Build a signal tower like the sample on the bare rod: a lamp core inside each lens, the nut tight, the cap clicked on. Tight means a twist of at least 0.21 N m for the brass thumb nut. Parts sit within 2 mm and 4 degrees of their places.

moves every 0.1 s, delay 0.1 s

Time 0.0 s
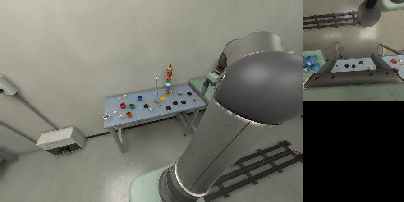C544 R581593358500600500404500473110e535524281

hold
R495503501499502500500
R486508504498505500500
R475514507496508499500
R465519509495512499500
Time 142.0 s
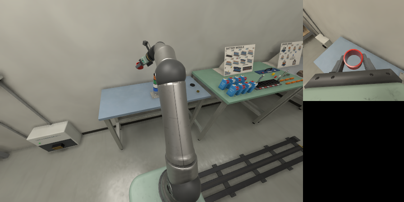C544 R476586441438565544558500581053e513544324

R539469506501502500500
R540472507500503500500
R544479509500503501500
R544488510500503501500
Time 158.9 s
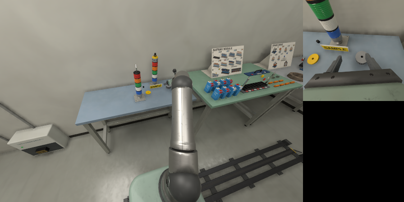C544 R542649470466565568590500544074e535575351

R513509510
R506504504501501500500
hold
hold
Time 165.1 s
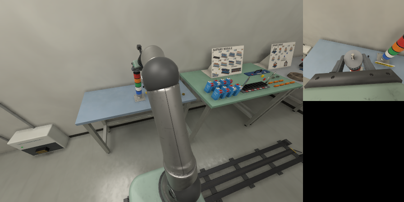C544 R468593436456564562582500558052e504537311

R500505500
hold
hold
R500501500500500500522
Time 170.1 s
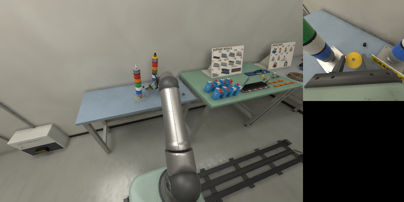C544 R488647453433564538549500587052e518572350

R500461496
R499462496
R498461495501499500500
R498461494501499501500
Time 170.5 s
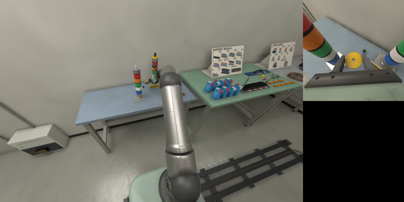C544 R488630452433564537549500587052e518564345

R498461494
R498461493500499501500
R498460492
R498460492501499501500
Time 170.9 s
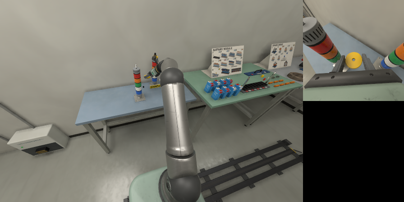C544 R487613449431563537547500588052e519557339

R496460491501499501500
R496460490500499501500e496488488
R495458489500499501500
R493459489
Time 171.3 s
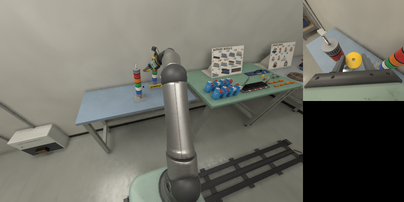C544 R486595445430561537546500589052e518551334

R491459487501499501500
R486461486
R481466485500500500500
R475480488499502498500
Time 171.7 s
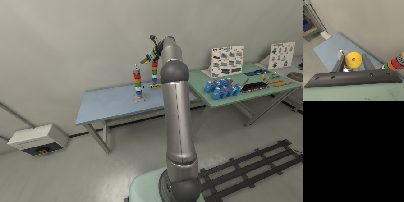C544 R482577439429560536545500589052e517546328

R472494491498503497500
R474505494498503497500
R481508497
R490505499500501499500
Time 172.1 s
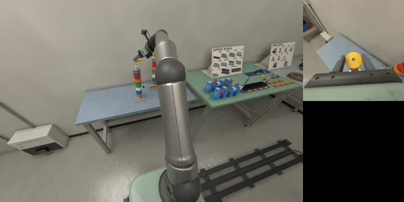C544 R471573435432564537549500587052e512543323

hold
R500500500
hold
hold
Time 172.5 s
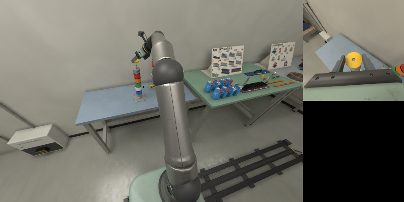C544 R468574435433564538549500587052e510542322

hold
R500507500
R500514501
R500515501
R500514500
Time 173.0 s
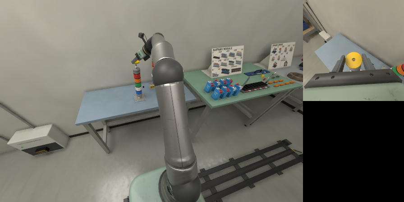C544 R468577435433564538549500587052e510543322

R500517499
R500521500
R501517500
R500510500
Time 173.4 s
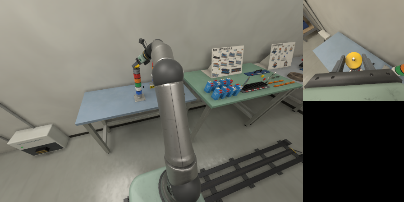C544 R468585435433564538549500587052e510543322

R500505500
R500503500500500500522
hold
hold
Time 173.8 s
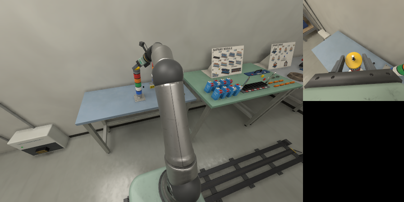C544 R468588435433564538549500587070e510543323

hold
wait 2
R507498495
R515495490
R522491482
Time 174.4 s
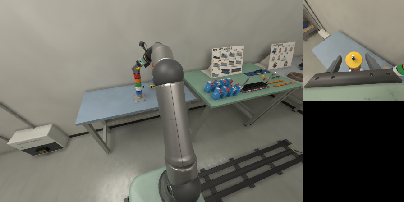C544 R469588434433564538549500587074e511542322

R524492477
R522493479
R516496485
R507498492
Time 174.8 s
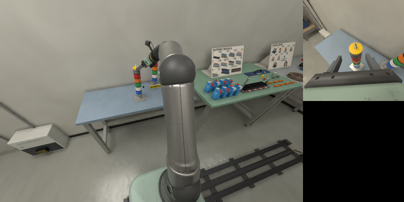C544 R480584425433564538549500587074e516535312

hold
hold
hold
R500497500
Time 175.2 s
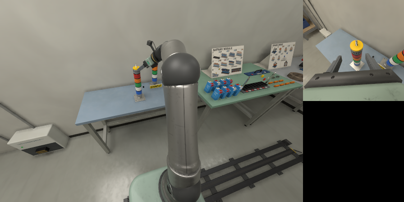C544 R481584424433564538549500587074e516535312

R500492500e497493501
R500486500e497485501
R500482500e499480501
R501478501e500479500
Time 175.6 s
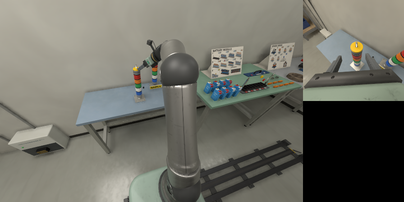C544 R481584424433564538549500587074e515535312

R501473500e500479500
R500476500e500480500
R500479500e500480500
R500480500e500480500
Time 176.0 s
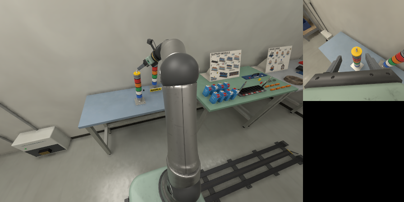C544 R481582424433564538549500587074e515535312

R500481500e500480500
R500481500e500480500
R500480500e500480500
R500480500e500480500
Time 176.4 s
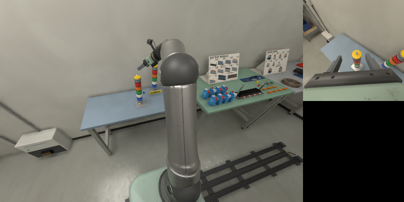C544 R481582424433564538549500587074e515535312

R500480500e500480500
R500480500e500480500
R500480500e500480500
R500480500e500480500
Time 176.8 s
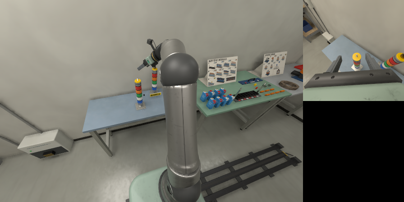C544 R481582424433564538549500587074e515535312

R500481500e500480500
R500481500e500480500
R500481500e500480500
R500481500e500480500
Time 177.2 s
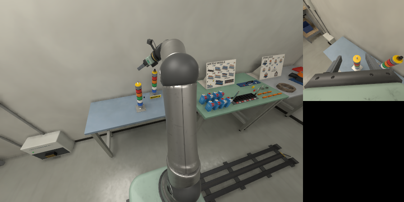C544 R481582424433564538549500587074e515535312

R500482500e500480501
R500487500e500481501
R500493500e500489501
hold
